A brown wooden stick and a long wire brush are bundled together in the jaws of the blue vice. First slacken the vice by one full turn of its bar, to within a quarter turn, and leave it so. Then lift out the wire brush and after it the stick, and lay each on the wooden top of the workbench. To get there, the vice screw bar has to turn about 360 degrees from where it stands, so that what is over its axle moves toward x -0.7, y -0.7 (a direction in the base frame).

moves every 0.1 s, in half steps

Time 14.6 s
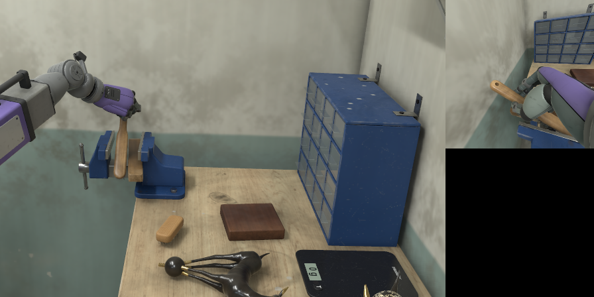C522 R441626610499568573600498503015t515533621i524563623m506563622r492528566l483531558e405601547

R502448474538500502500
R502446474538500502500
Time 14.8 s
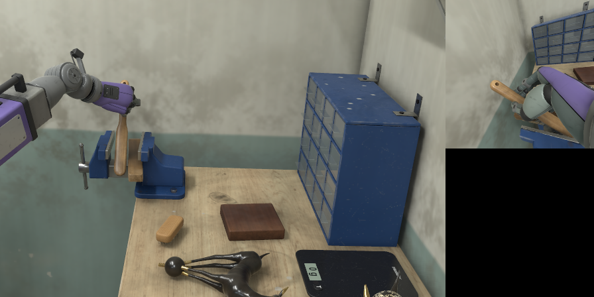C522 R441620608499557582600498503015t515533621i524563623m506563622r492528565l483531557e405601541

R502444474536500502500
R504438476532500502500r500501498
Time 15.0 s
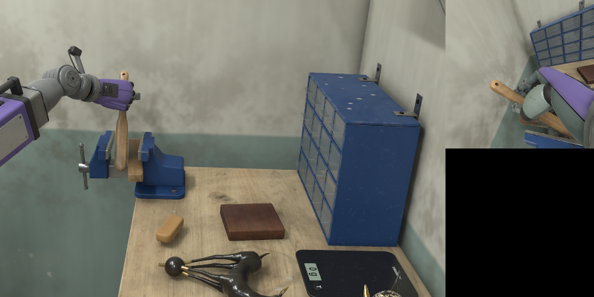C522 R441615606499549587600498503015t515533621i524563623m506563622r492528565l483531556e404601536

R509422485520500501500
R510410493
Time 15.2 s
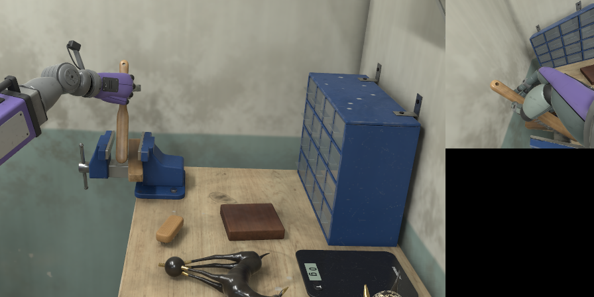C522 R442606604498538592600498503015t515533621i524563623m506563622r492529564l483531556e405598534

R508418497502500500500
R506440498
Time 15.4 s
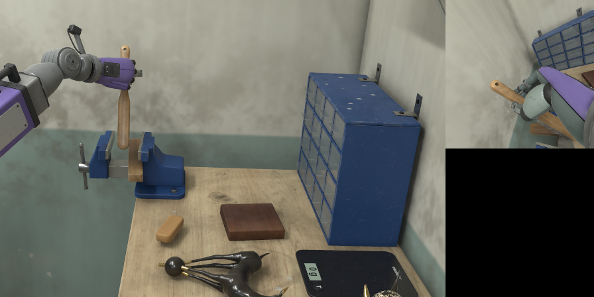C522 R443599604498538592600498503015t515533621i524563623m506563622r492529564l483531556e406591534

R504468498
R502488498
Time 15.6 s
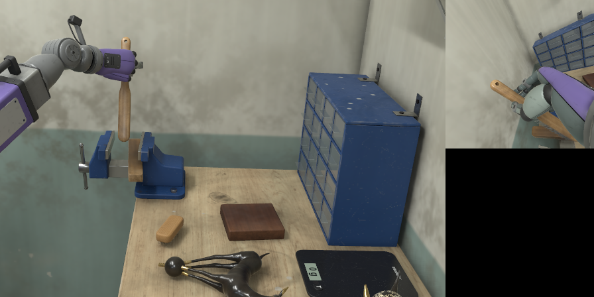C522 R443593604498538593600498503015t515533621i524563623m506563622r492529564l483531556e406587535

hold
hold
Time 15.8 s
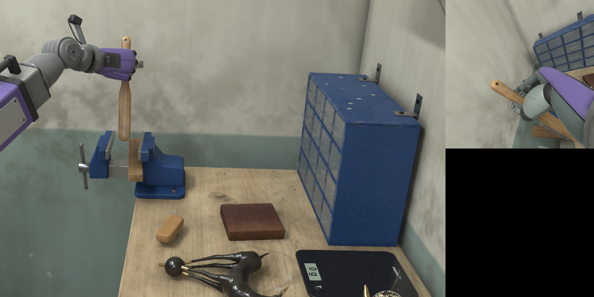C522 R443593604498538593600498503015t515533621i524563623m506563622r492529564l483531556e406587535

R507500484500510498500
R514500467500520496500
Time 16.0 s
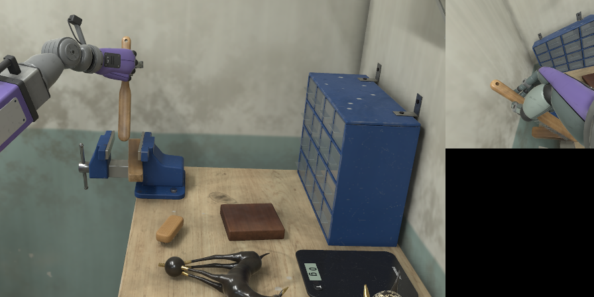C522 R444593603501538593600498500015t515533621i524563623m506563622r492529564l483531556e406587534

R519498453497530492500
R523496446497536490500
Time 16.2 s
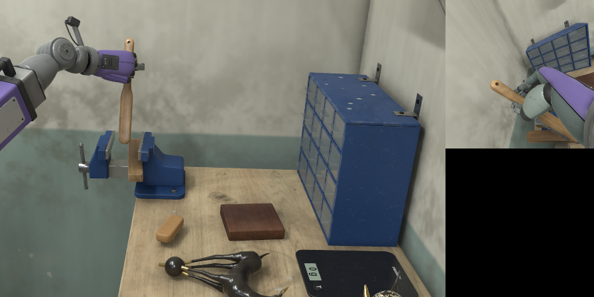C522 R446593598511538592599495490015t515533621i524563623m506563622r492529564l483531556e403588533

R525498444497538490500
R525498444497538492500
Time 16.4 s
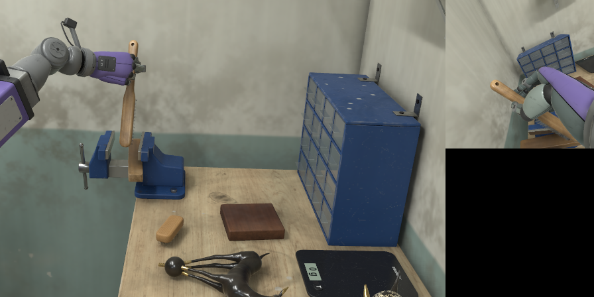C522 R449593594521538590598492480015t515533621i524563623m506563622r492529564l483531556e401589532

R524498442499540490500
R525498444499540490500
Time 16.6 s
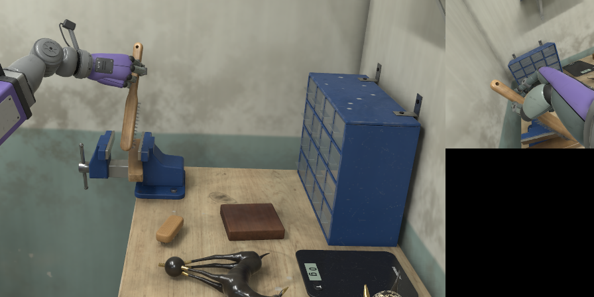C522 R452593587538538585592488464015t515533621i524563623m506563622r492529564l483531556e399590531

R526498444497540490500t505530485i497481494
R526498444497540490500
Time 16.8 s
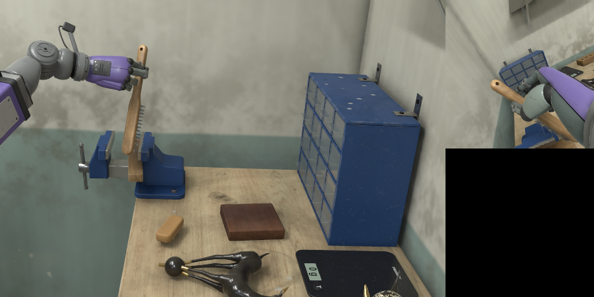C522 R455593581551537578586485451015t515533621i524563623m506563622r492529564l483531556e397591532

R526500444497540490500
R527502446497540492500
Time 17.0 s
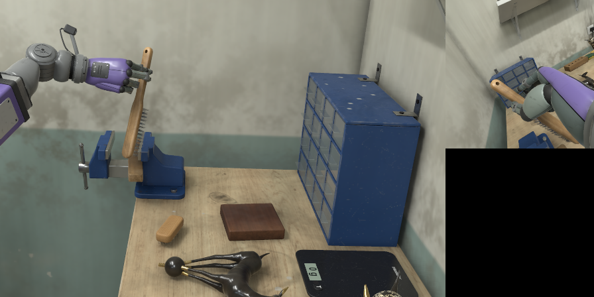C522 R459593575562535570578482440015t515533621i523563623m506562622r492529564l483531556e397592533

R526502444497542492500
R528504440495542492500
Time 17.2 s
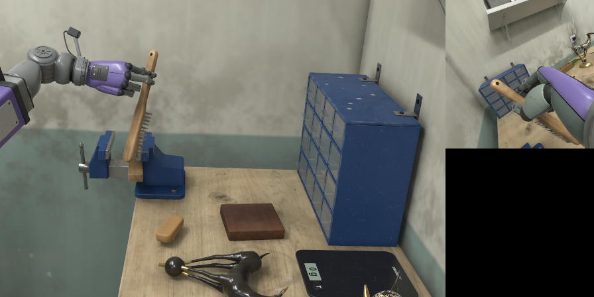C522 R462593569573534560568479429015t515533621i523563623m506562622r492529564l483531556e397594535

R530510432496540494500
R533516426498540496500
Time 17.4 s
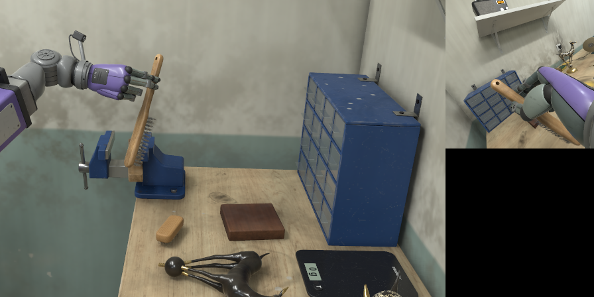C522 R465594561581533548556477421015t516533621i523563623m506562622r492529564l483531556e399595536

R535522418498542498500
R536528411496542500500
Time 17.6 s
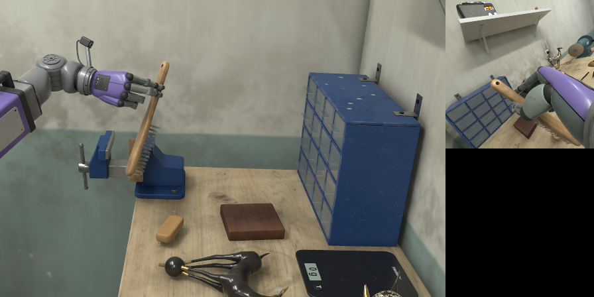C522 R469596553588532536544476414015t516533621i523563623m506562622r492529564l483531556e402598535

R536532406496540502500
R536534402496540504500
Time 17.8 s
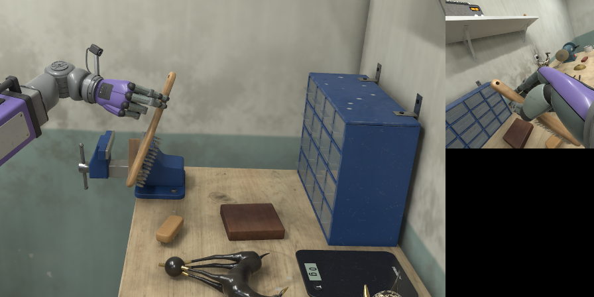C522 R472598545591532526535475410015t516533621i523563623m506562622r492529564l483531556e406600534

R538538399496542504500
R538538399498542504500
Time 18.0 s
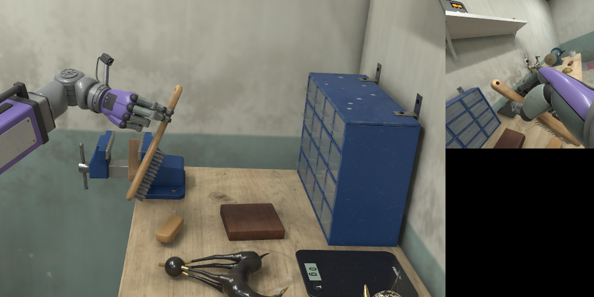C522 R476603532594534509518474405015t516533621i523563623m506562622r492529564l483531556e411603531

R538536401498540504500t503530485m499485493
R540538401496538506500
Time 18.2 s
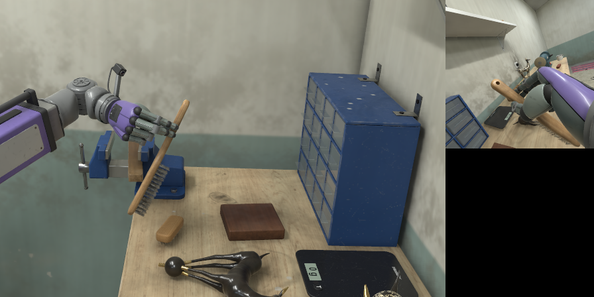C522 R480607521594535496505474404015t516533621i523563623m506562622r492529564l483531556e417606529

R543548413499532510500
R545558427501522516500
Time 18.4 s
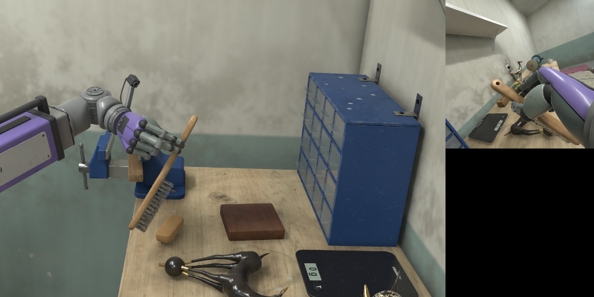C522 R484611514592536487497473404015t515533621i523563623m506562622r492529564l483531556e424609526

R545570455504506524500
R541576483508490530500
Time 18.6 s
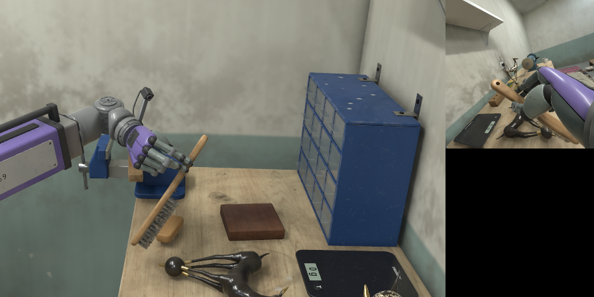C522 R489619506588544482494474404015t515533621i523563623m506562622r492529564l483531556e429612523

R538570500512480531500
R536558504514478531500
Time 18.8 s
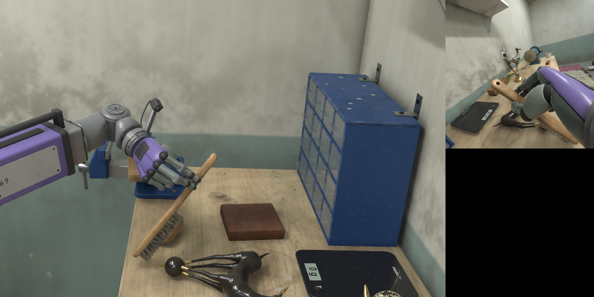C522 R493628506584554490503477403015t515533621i523563623m506562622r492529564l483531556e432614520

R534542504516478531500
R532530504518478531500
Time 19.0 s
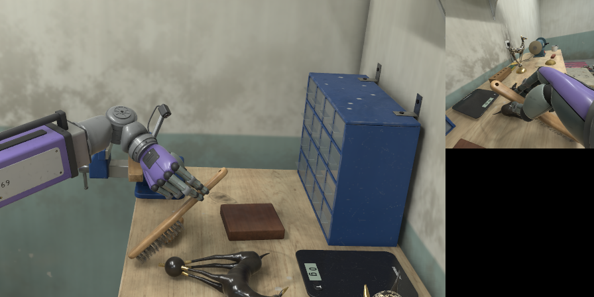C522 R497633507578563499512483402015t515533621i523563623m506562622r492529564l483531556e435613517

R534526504516480531500
R536530506514482533500
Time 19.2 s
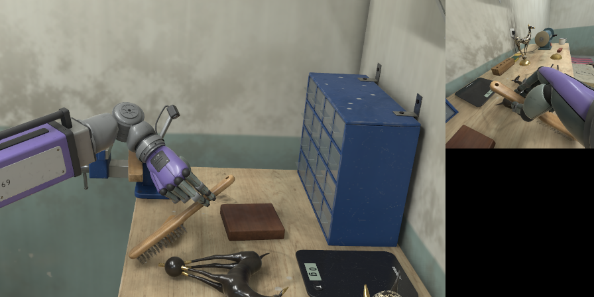C522 R500636508570571509521491403015t514533621i523563623m506562622r492529564l483531556e438610514

R543538509504490536500
R545544511494496536500
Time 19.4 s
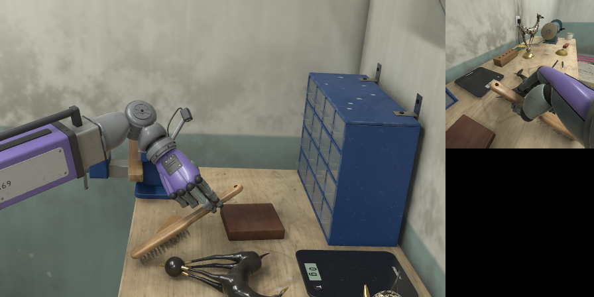C522 R504641509560579513526497403015t514533621i523563623m506562622r492529564l483531556e445609513

R545550513490500539500
R541552509490500539500
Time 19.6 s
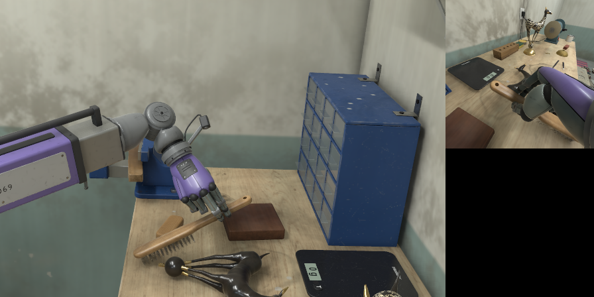C522 R509646511548587510526497404015t514533621i523563623m506562622r492529564l483531556e454609517

R537554510490500537500
R533552508490500535500
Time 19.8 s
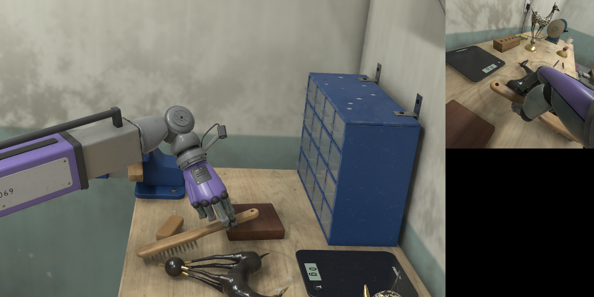C522 R512653512536593507527497404015t515533621i523563623m506562622r492529564l483531556e463611519

R526546506490500531500
R518538503494500524500
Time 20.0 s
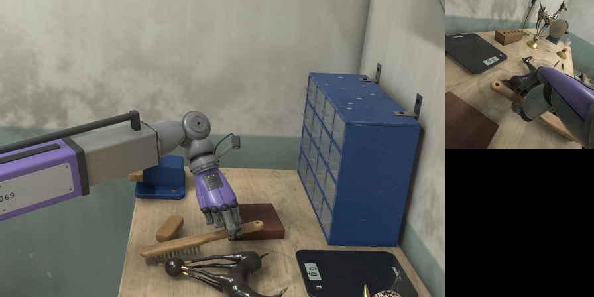C522 R515658513525597503527496404015t515533621i523563623m506562622r492529564l483531556e471614522

R512530501495500518500
R508522501497500514500
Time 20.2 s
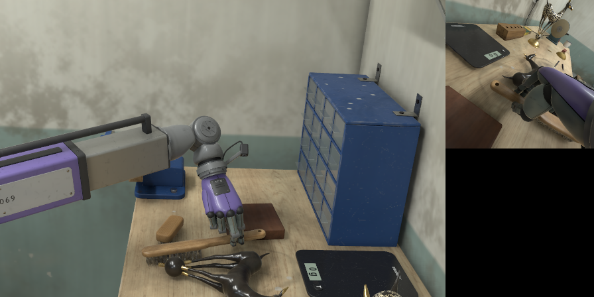C522 R516662513518598501527497404015t515533621i523563623m506562622r492529564l483531556e475616524

R504510502
hold
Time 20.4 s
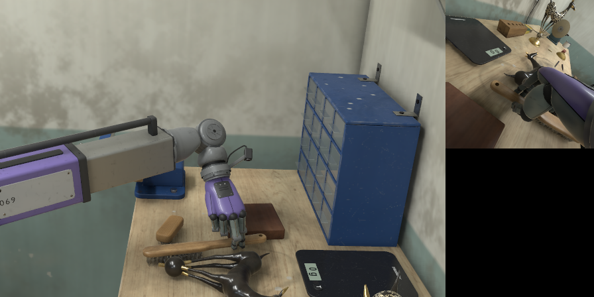C522 R517664513514599501528497404015t515533621i523563623m506562622r492529564l483531556e477617524

R498498498
hold
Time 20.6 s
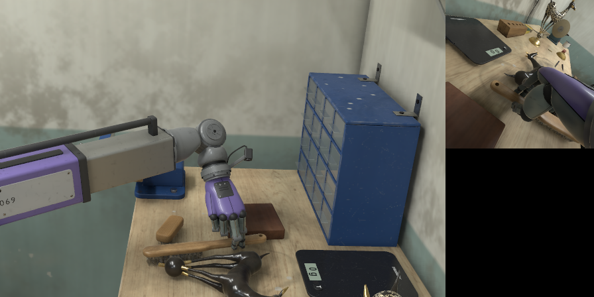C522 R517664513514599501528497404015t515533621i523563623m506562622r492529564l483531556e477617524

Rt503523491i498486496m500488495
R500498498500498500500t501508498i500495499m500496499r500500499
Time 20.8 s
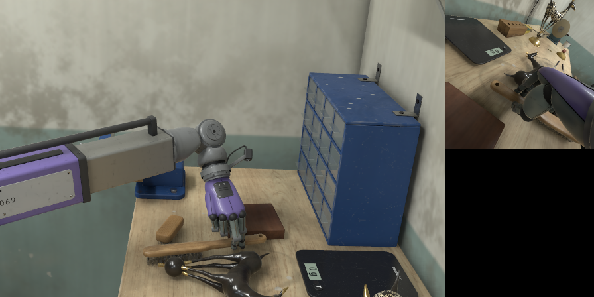C522 R517664513514599501528497404015t515533621i523563623m506562622r492529564l483531556e477617524

Rt500499500i500501500m500501500r500500499
Rr499500500
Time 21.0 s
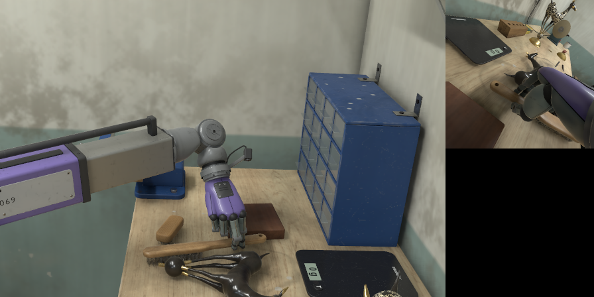C522 R517663513514599501528497404017t515531622i523563623m506563623r492529564l483531556e477617524

R500498500t500500499i500501500m500501500r499500500
R500496500i500501500m500501500r500500499
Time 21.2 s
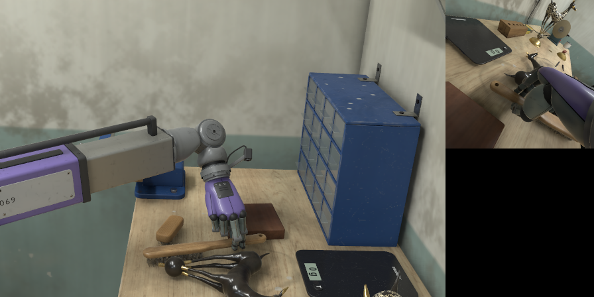C522 R517663513514599501528497404019t515530622i523565623m506564623r492529564l483531556e477617524

R498492500t500498500i500503500m500503500r500500501l500500501
R498474500t500493500i500506500m500507500r500500503l500499504
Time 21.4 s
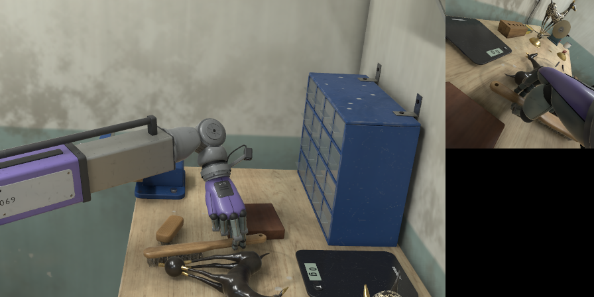C522 R517663513514599501528497404020t515530621i523566623m506565623r492529564l483531557e477616524

R494452502500498500500t500490500i500509500m500510500r500499506l500500508
R487428509498494500500t500489500i500511500m500511500r500501508l500500506
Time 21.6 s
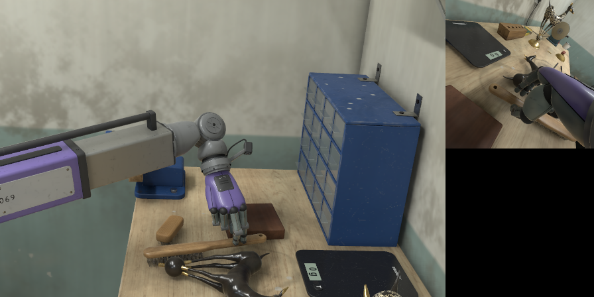C522 R516658514514599501529497404031t514525622i523570623m506571623r492528568l482531560e477613525

R477412516498488502500t501491500i500509500m500509500l500501508
R466404526498480502500m500505500r500501504l500501505
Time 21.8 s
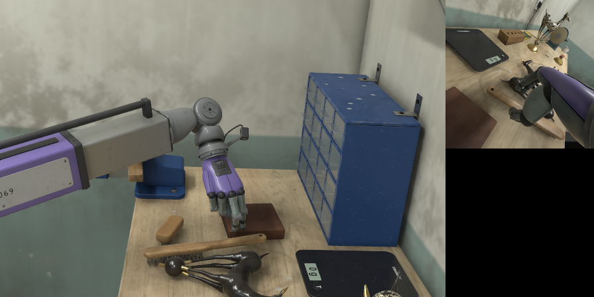C522 R514649515514599501533496406043t515519621i523577623m506577623r492529572l482531564e474605526

R458410533498474502500r499502505l500501506
R447432543496470502500r499501503
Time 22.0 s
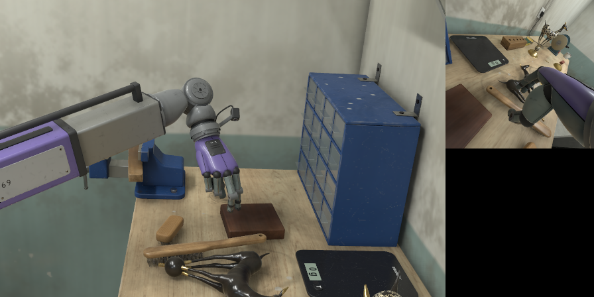C522 R510640519513599501541496409048t515516622i523579623m506579623r492530575l482532567e469597527

R439458548496466504500
R433482552496462504500r500501501l500501502
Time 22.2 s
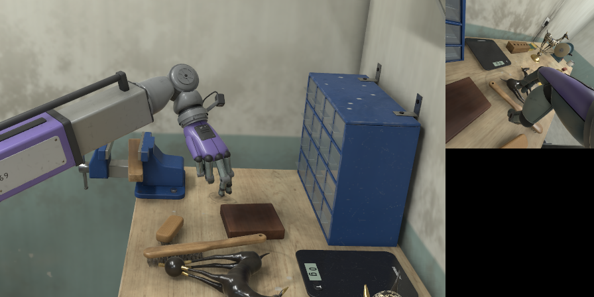C522 R504635524512599501552495415048t515516622i523579623m506579623r491531577l482532569e461593530

R433496554496462504500
R433500554496462504500
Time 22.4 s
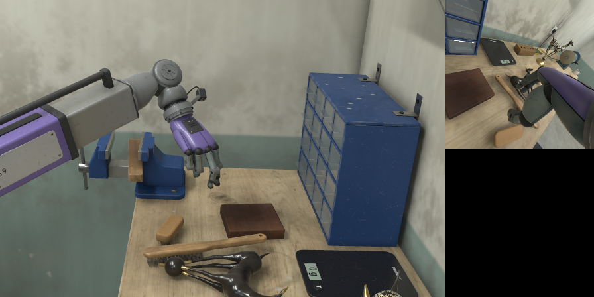C522 R496634530510599501564494423048t515516622i523579623m506579623r491531578l482532570e453593532

R435500554496462506500
R435500552496462506500
